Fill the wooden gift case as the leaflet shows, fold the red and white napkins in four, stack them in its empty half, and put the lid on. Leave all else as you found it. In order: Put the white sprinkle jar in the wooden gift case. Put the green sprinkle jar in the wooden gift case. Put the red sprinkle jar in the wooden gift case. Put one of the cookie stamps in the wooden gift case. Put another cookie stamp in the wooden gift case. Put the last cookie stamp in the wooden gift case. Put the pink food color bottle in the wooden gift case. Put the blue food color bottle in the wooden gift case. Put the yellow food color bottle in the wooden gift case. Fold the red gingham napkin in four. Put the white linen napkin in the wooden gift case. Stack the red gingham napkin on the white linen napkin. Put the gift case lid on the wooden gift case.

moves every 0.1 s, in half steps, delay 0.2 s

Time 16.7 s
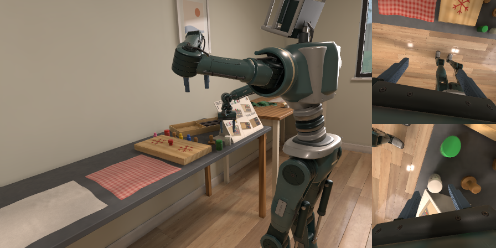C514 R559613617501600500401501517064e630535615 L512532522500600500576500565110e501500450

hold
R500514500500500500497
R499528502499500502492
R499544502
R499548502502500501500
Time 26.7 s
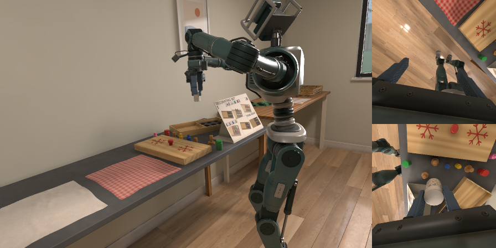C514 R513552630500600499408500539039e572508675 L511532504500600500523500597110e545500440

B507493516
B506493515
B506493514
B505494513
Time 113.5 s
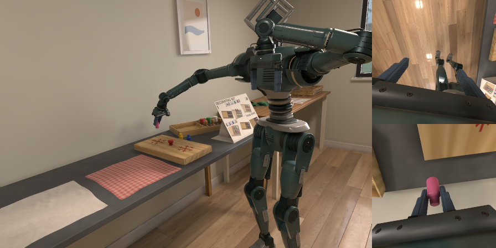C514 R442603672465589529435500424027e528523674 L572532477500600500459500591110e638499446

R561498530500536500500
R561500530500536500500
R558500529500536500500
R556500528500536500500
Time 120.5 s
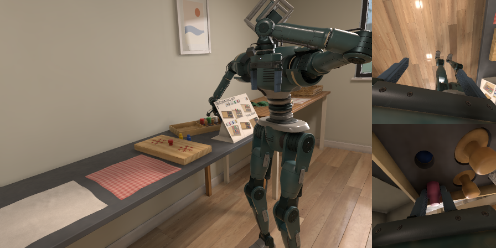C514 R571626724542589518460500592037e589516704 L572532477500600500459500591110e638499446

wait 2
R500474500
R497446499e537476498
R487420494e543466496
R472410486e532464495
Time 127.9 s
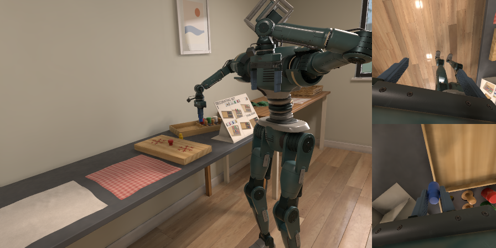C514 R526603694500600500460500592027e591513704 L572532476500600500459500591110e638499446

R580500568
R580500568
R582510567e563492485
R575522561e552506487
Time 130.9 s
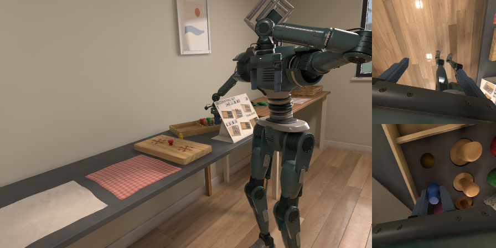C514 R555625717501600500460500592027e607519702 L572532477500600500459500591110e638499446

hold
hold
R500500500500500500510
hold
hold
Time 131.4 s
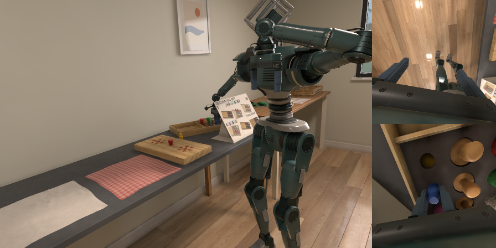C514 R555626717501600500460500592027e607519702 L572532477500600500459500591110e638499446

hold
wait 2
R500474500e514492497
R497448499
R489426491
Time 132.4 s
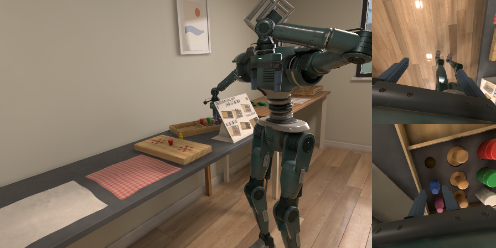C514 R551610715500600500460500592037e610511701 L572532476500600500459500591110e638499446

R428488431500500500503e447504512
R426496430e436510511
R425500428e429514509
R427500427
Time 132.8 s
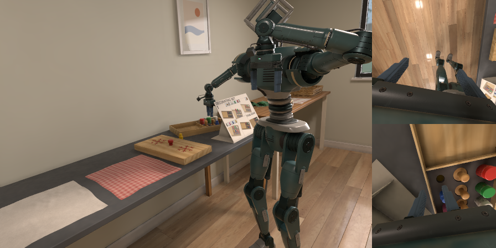C514 R536604702500600501460500592040e599511704 L572531476500600500459500591110e638499446

R428498429
R428500431498500501500
R428502431498500501503
R428500431
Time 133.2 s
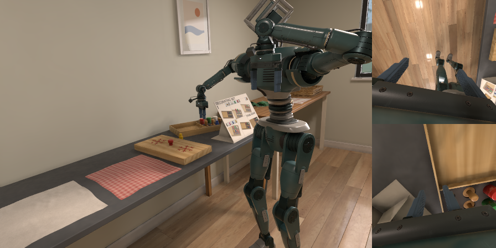C514 R521604687500600500460500592040e582514704 L572532476500600500459500591110e638500446

R428500429
R428500429
R428500431
R428502429
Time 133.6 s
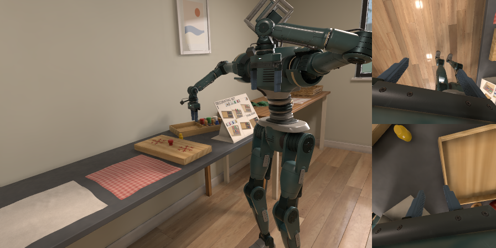C514 R506604672500600500460500592043e564516700 L572532477500600500459500591110e638500446

R431508433
R437522439501500502500e422506457
R448532446e429504452
R461536458
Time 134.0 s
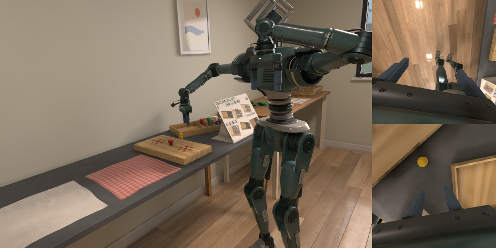C514 R491605657500600500460500592043e546518691 L572532476500600500459500591110e638500446

R477534474
R490522489
hold
hold
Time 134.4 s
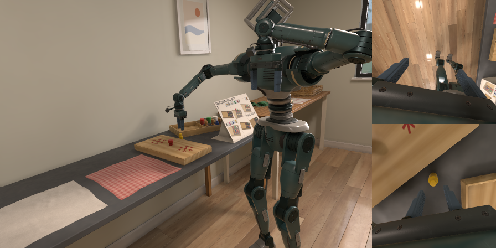C514 R483612650500600500460500592043e538520685 L572532476500600500459500591110e638499446

hold
R498516501
R496534501
R496552501
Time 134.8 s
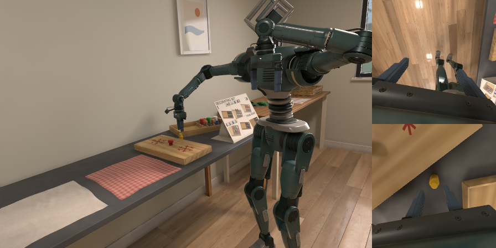C514 R483613650500600500460500592043e537520684 L572532476500600500459500591110e638499446

R498560501
R500552500
R500536500
R501516502
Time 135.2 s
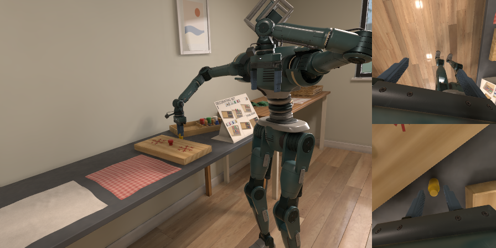C514 R483624650500600500460500592043e534524680 L572532476500600500459500591110e638499446

R500506500
hold
hold
R500498500500500500496
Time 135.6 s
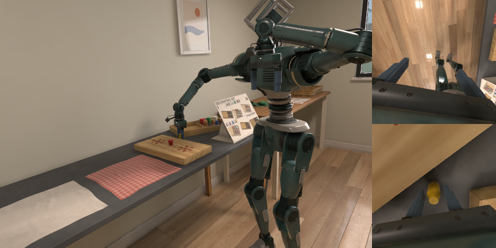C514 R483627650500600500460500592043e533525679 L572532477500600500459500591110e638499446

hold
hold
R498500501500500500496
hold
R500500500500500500496
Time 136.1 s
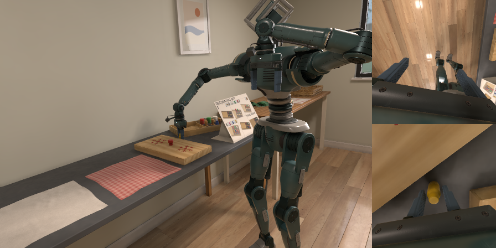C514 R483627650500600500460500592035e533525679 L572532476500600500459500591110e638499446

hold
R500500500500500500496
hold
R500500500500500500496
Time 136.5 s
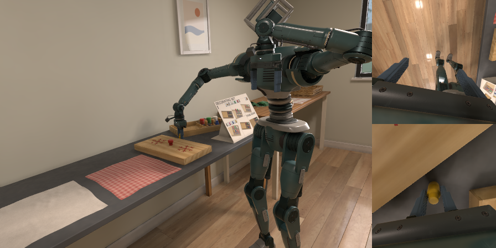C514 R483627650500600500460500592027e533525679 L572532476500600500459500591110e638499446

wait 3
R500500500500500500506
hold
hold
R500476500
R500448500
R500422500
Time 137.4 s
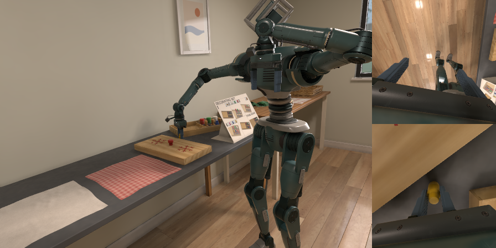C514 R483626650500600500460500592027e534524680 L572532476500600500459500591110e638499446

R506412504
R523422524
R546446548
R560472564
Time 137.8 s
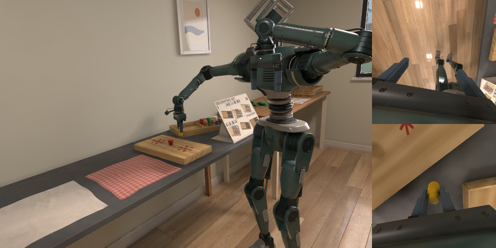C514 R483610651499600500460500592027e541519687 L572532476500600500459500591110e638499446

R566492571
R569500572
R567500573e581494534
R567500574e584496529
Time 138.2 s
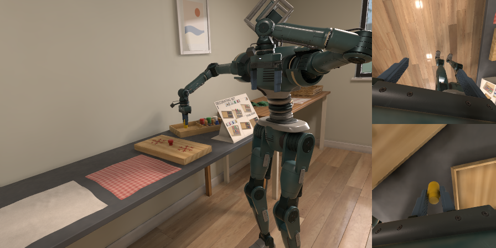C514 R496605664499600500460500592027e557516697 L572532477500600500459500591110e638499446

R569500574e582496525
R569500572e583494521
R566500571e579494516
R567500573e579492509
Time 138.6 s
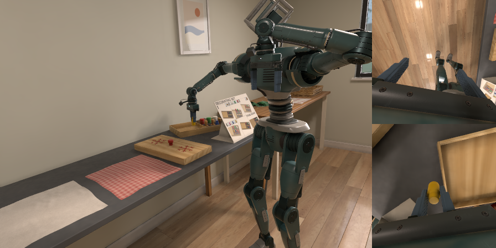C514 R511605680499600500460500592027e575515703 L572532477500600500459500591110e638500446

R567498573e575490504
R567500574e568488500
R567500573e565490497
R567506573e559492495
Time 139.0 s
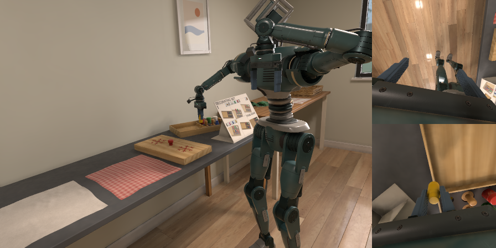C514 R525605695499600500460500592027e591513704 L572532477500600500459500591110e638499446

R563516567e549498494
R544540549501500497500e516510499
R523562526
R508562510
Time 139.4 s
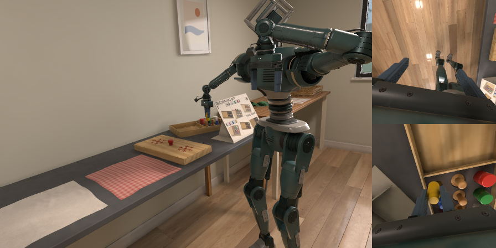C514 R538608709500600500460500592027e601513703 L572532476500600500459500591110e638499446

R503548501
R499526498
R500508500
hold
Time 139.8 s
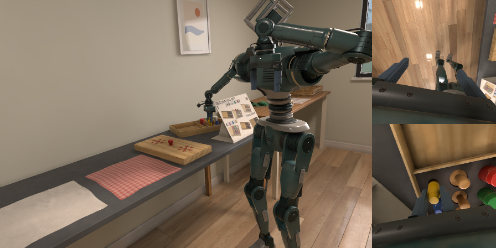C514 R540620711501600500460500592027e596516704 L572532477500600500459500591110e638499446

hold
R500502500
R499506498
R499510498
R500512500
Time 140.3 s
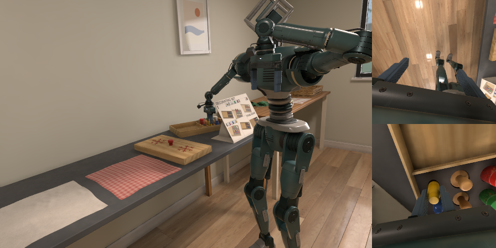C514 R540620711500600500460500592027e596516704 L572532476500600500459500591110e638499446

R500510500
R500510500
R500508500e502510499
R500506500e502508499
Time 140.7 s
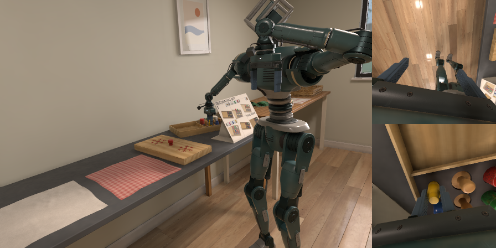C514 R540623711501600500460500592027e594517704 L572532477500600500459500591110e638499446

hold
hold
hold
hold
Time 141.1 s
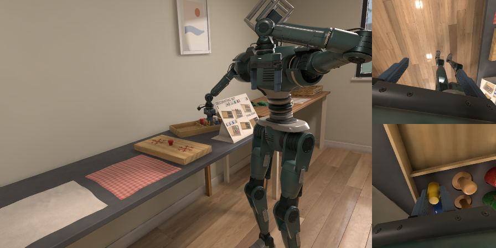C514 R540624711500600500460500592027e595518704 L572532477500600500459500591110e638499446

R500502500
R500506500
R500508500
R500510500
R500508500
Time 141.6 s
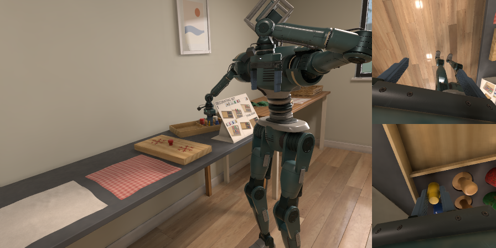C514 R540625711500600500460500592027e594518704 L572532477500600500459500591110e638499446

R500504500
R500502500
hold
hold
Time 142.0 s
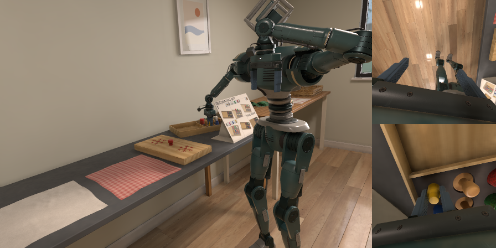C514 R540626711500600500460500592027e593519704 L572532476500600500459500591110e638499446

hold
R500500500500500500510
hold
hold
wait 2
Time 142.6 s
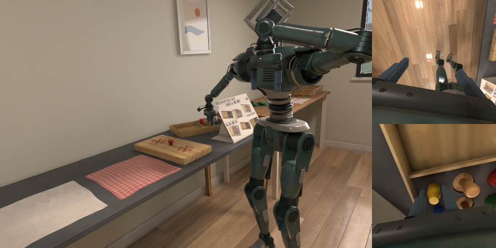C514 R540626711500600500460500592037e593519704 L572532477500600500459500591110e638499446

hold
R500476500
R499448498
R494424496e537476498
R487412492
R479408488
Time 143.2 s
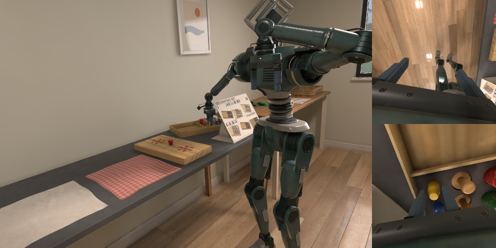C514 R540619711500600500460500592037e598515704 L572532477500600500459500591110e638499446

R471410482e516478497
R458414474
R450420470498500501506
R442426465
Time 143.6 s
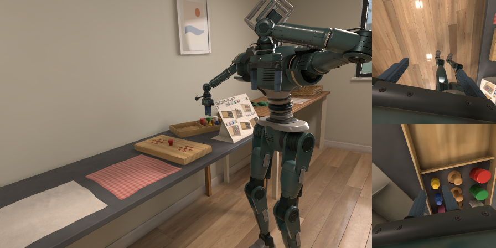C514 R535599708500600500460500592037e601510703 L572532476500600500459500591110e638499446

R439434462500500500508
R433440459e451504504
R430444456500500500505e446510503
R430446456e441508501
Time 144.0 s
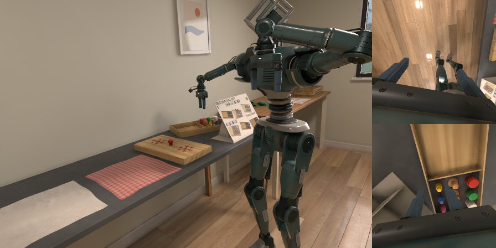C514 R523584701500600500460500592046e593509704 L572532477500600500459500591110e638499446

R428446457500500500504e436506498
R428446457e433508495
R431446458500500500503e427512491
R433448459
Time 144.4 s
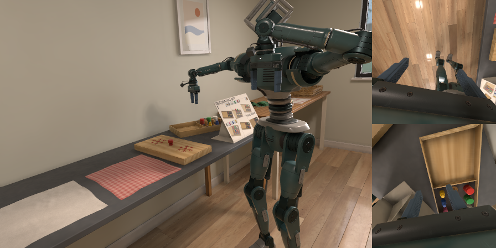C514 R508572692500600500460500592055e579511704 L572532477500600500459500591110e638499446

R439452463
R452462470
R466474480
R482484489
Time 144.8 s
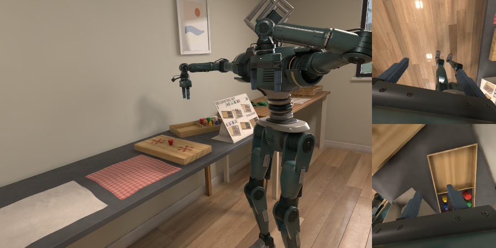C514 R495561683500600500460500592058e566513701 L572532476500600500459500591110e638499446

R494494496499502503503
hold
R500502500500500500500
hold
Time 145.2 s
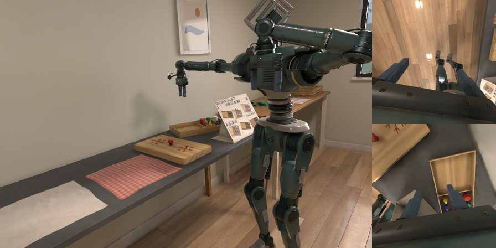C514 R491559681499600500460500592061e564513700 L572532476500600500459500591110e638499446

hold
hold
hold
E508499
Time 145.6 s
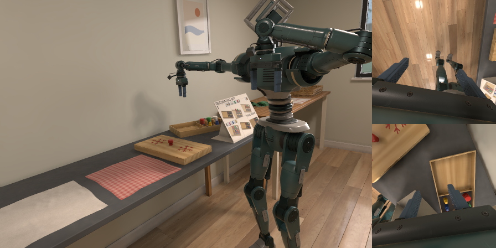C514 R491559681500600500460500592061e563513700 L572532477500600500459500591110e638499446

E532497
E565493
E598490
E619488
E623487
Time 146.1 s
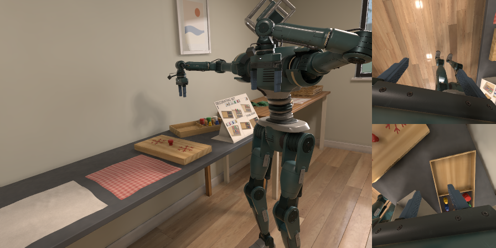C514 R491559681500600500460500592061e563513700 L572532477500600500459500591110e638499446

E608489
E577492
hold
hold
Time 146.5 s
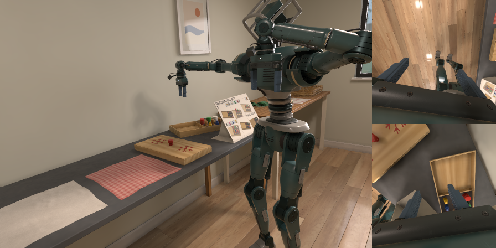C514 R491559681500600500460500592061e563513700 L572532476500600500459500591110e638499446

hold
hold
hold
hold
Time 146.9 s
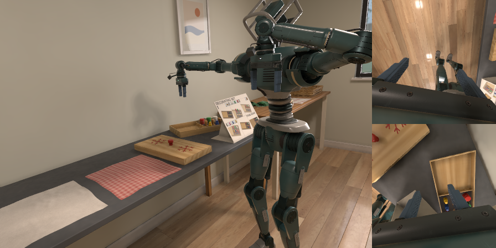C514 R491559681500600500460500592061e563513700 L572532476500600500459500591110e638499446

hold
B502501499
B507505497
R500500500 B515510493
B523516489
B530521486
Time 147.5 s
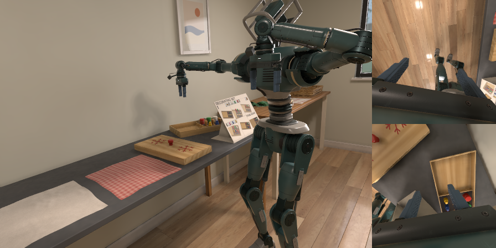C514 R491559680499600500461500592061e563513698 L570531475500600500459500591110e635499443

B537526483
B543529480
B548532478
B551534477
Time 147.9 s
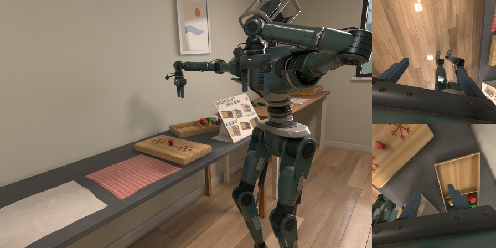C514 R485559669499600500466500594061e559513685 L553532460500600500465500594110e619499428

B553535476
B555536475
B554536475
B552535475
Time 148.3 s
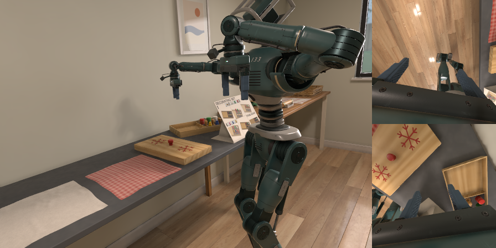C514 R478559658499600500472500596061e552513667 L532532444500600500471500596110e594499406

B549533477
B545531479
B541528481
B535523484
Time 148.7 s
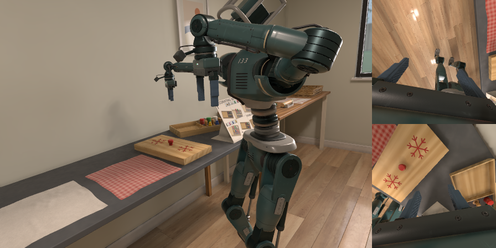C514 R470559646500600500479500598061e545513650 L510532429500600500477500597110e568499387

B528518487
B520514491
B512509494
B505504497
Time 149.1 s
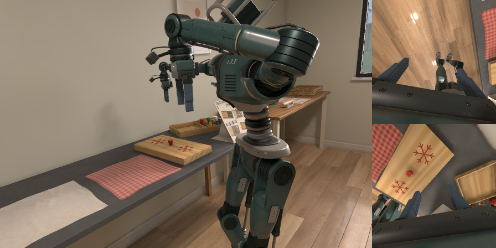C514 R465559639500600500483500599061e540513641 L495532421500600500481500598110e553499377

B502503495
B503506488
B507512479
B511517470
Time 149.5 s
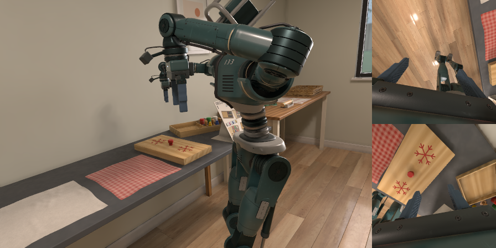C514 R467559640500600500486500599061e541513639 L492531421500600500484500599110e549499375

B514521462
B517524455
B519528449
B521531443
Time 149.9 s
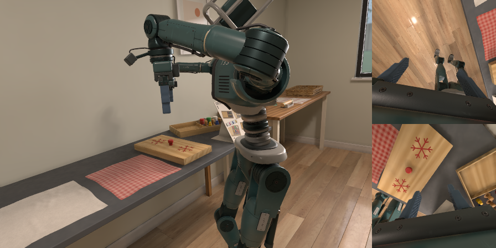C514 R477559640499600500495500600061e551513632 L480532420500600500494500600110e531499369

B522533439
B524535435
B525536433
B526537431
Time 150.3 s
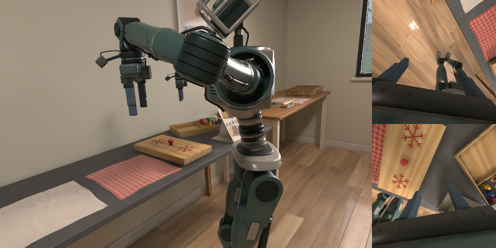C514 R494559639499600500513500599061e566513618 L459532422500600500511500599110e499499363

B526537430
B526537431
B525535434
B523534437
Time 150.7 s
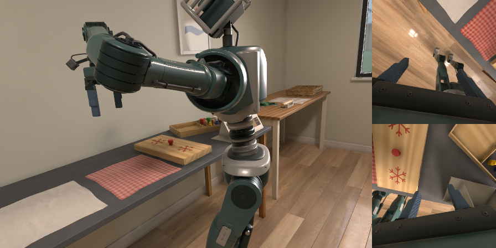C514 R514559635499600500533500595061e580513600 L435532429500600500531500595110e463499363

B522532441
B520529446
B517526452
B514522459
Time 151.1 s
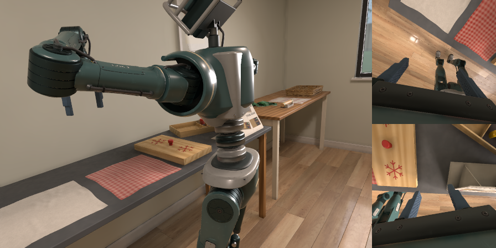C514 R530559628499600500549500587061e588513582 L416532439500600500547500588110e431499369

B512518466
B509514474
B506510482
B503506491
